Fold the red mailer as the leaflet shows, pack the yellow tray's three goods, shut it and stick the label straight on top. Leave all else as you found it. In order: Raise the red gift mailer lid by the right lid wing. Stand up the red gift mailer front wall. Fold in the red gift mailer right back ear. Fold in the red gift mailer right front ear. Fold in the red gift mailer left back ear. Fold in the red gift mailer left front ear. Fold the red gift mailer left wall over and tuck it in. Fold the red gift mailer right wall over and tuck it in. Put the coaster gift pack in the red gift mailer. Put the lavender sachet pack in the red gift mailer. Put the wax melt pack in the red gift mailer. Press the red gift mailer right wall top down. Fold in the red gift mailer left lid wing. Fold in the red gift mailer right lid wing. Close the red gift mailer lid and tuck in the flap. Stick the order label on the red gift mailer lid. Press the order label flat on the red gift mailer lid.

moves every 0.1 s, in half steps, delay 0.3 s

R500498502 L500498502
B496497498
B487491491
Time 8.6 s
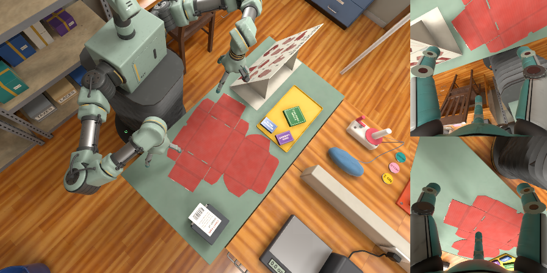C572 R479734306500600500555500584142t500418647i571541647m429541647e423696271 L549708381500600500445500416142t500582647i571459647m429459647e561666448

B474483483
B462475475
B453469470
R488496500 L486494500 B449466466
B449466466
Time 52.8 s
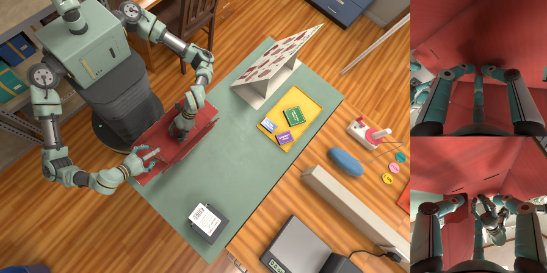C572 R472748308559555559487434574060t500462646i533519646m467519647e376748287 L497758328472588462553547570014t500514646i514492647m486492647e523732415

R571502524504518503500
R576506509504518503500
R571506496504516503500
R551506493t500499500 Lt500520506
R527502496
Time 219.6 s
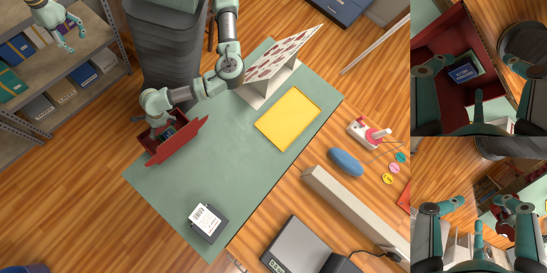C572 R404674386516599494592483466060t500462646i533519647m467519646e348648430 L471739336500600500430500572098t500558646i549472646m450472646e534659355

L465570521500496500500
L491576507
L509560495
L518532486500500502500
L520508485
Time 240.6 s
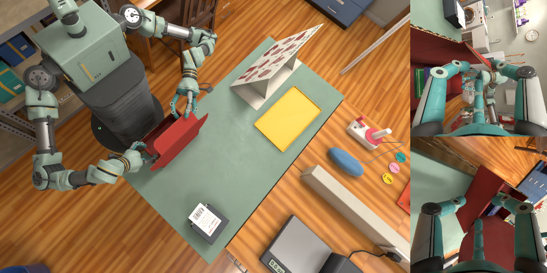C572 R464746303541580544553440560055t500464647i531518646m470517646e377731276 L503708334489520403525406478043t500533647i524487647m476486647e528734447

Rm498495501 L498500498
L499500496t500497499
hold
hold
Rm498495500
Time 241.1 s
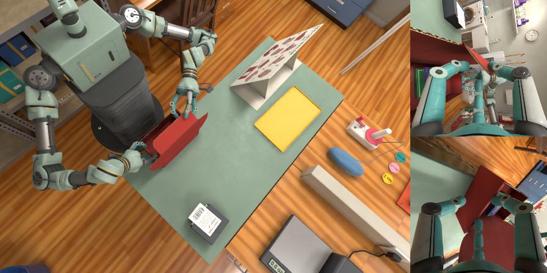C572 R464746303541580544553440559055t500464647i531518647m469518647e377731276 L503708334489520403524406478040t500528647i524486647m476486647e528734447

Lt500499500
Ri502487499
L499498508t500503500i503498500m497498500
L505488549502500502500t500506500i504497500m496497500
L513478595505500507500t500505500i502498500m498498500
L526478615510500526500t500508500i506496500m494496500
L535488606518500545500
L542502573523500562500
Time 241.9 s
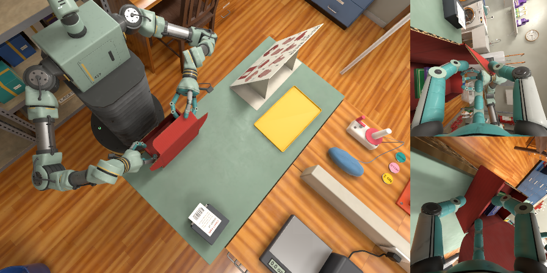C572 R464746303541580544553440559055t500464647i531518647m470518646e377731276 L504708337489521403525406477046t500531647i527484647m473484647e527733453

L544512547526500570500m498499500
L542516528528502575500i501500500
L541520522528500575500
L542520520526500572500
L541520522526500572500
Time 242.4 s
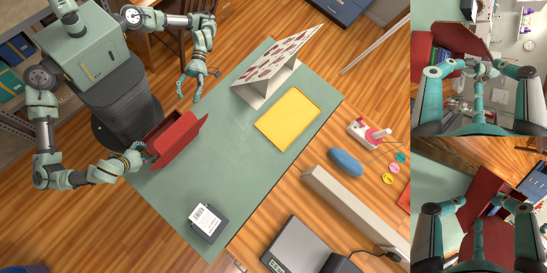C572 R464746303541580544554440559055t500464647i531518646m469518646e377731276 L511707355480528406556424466059t500538647i532481647m468481647e525729469

L541520522526500572500
Ri502488500 L541520522528500573500
L540520518528498573500
L536520515528498573500
L531520509528496573500
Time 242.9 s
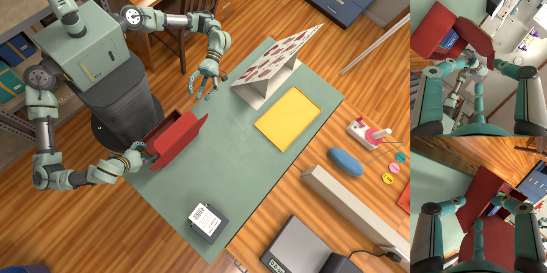C572 R464746303541580544553440559055t500464647i531518646m469518646e377731276 L520712360464530412584470456059t500538647i533481647m468481647e525730470

L525520506528494571500
L520520499530492571500
L515518494530492571500
L508518487532490569500
Rm498496501 L505516482532490569500
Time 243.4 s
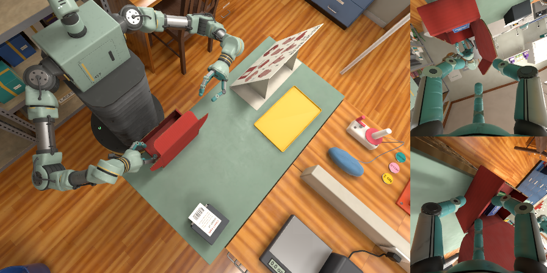C572 R464746303541580544553440560055t500464647i531518646m469518646e377731276 L526716363453526416588519456059t500538647i533481647m468481647e525731468

L501516478535488568500
L499516476535488568500
L497516475535486568500
L497516475535486568500
L497516477534486570500
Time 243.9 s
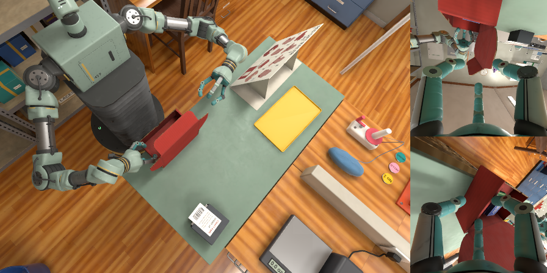C572 R464746303541580544553440559055t500464647i531518647m469518647e377730276 L529720361447518417565572474059t500538647i533481647m468481647e525734465

L497516475534486570500
L497516475534488570500
Rm497495501 L497516475535488568500
L497516475535488568500
L497514477535486568500
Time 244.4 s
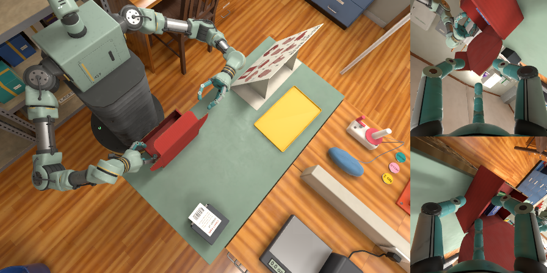C572 R464746303541580544554440559055t500464647i531518647m469518647e377731276 L529723356447513416528596497059t500538647i533481647m468481647e525736463

L497516477534486570500
L497514477533488565500
L498510484523492548500
L497504490
Rm497496500
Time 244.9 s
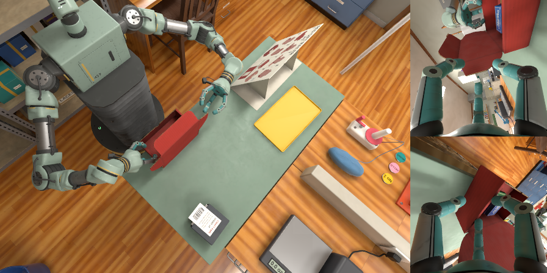C572 R464746303541580544553440560055t500464647i531518647m469518647e377731276 L529727351450508414474594523059t500538647i533481647m468481647e524737462

hold
L498498500
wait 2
L474498472
Ri501488499m497495500 L452500453
L439500461
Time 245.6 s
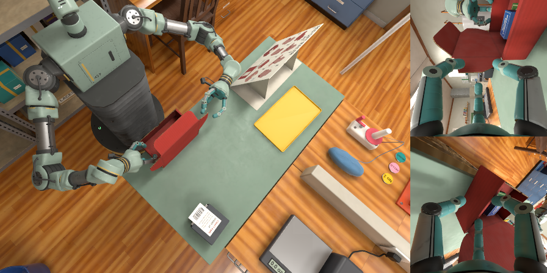C572 R464746303541580544554440559055t500464647i531518647m469518646e377731276 L529728349451506413459586529059t500538647i533481647m468481647e524738461

L446500494
L454502526
L456506540
Rm498495501 L452508538
Ri502488500m498495501 L447510531500500500500
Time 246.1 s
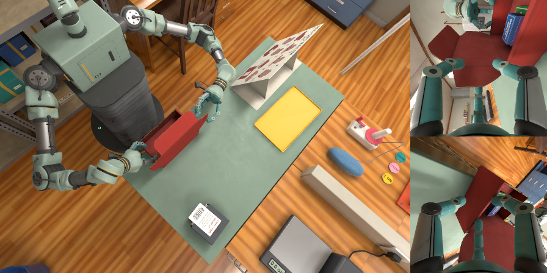C572 R464746303540580544553440559055t500464647i531518646m469518646e377731276 L521728344451507413459586529059t500538647i533481647m468481647e524739459

L443510518
L439508505m502503499
Ri503490501 L441502489m503503499e496508497
Rm499491500 L443496476500498500500m504504499e500508484
Ri502493500m498490500 L453490461500490500500e507498477
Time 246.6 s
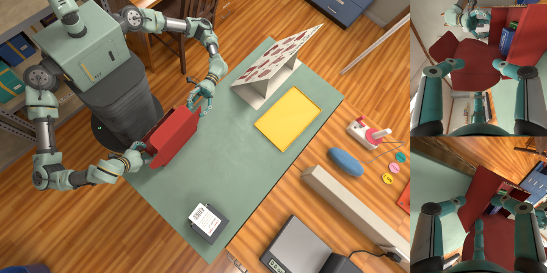C572 R464746303540580545553440560056t500464647i530517646m468520647e377730276 L512730351452507413459587529061t500538647i533481647m465479647e522739469

Ri500497500 L460488454500482500500e512490475
Ri499499500m498489500 L469488447502478500500e520472471
Ri498501499m498488500 L475486446500478500500e529448468
Ri498502499 L483484449500480500500e537416465
Ri498502499m499487500 L490486456498484500500m500499500e539392465
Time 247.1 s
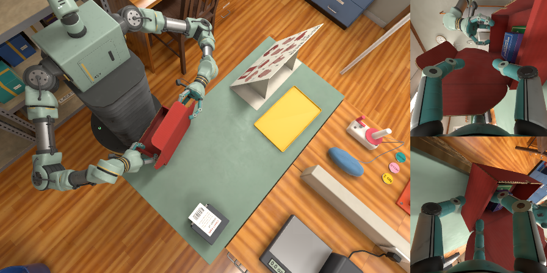C572 R464747303541580543553440560056t500464647i534509647m469521646e377731276 L502730346456507411458586527059t500538647i533481647m467482646e522739467

Ri498503500m499486500 L497490463500484500500
Ri499505500 L502496458500484500500
Ri499505500m499487500 L507498449502480500500
Ri500504500 L513502441502478500500m499499501e517410426
Rm502505500 L518502444502476500500e510438429
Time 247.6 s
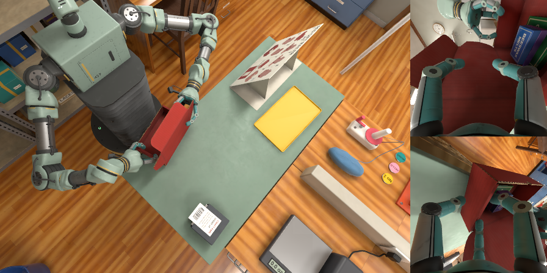C572 R464747303541580543553440561055t500464647i531513646m468519646e377731276 L499727336469506405454587520058t500538647i533481647m468482646e530717460

Rm502509500 L514504460502480500500e506472446
Rt500502499m501509500 Le503488464
L501502490
Rt500504499
Rt500505499
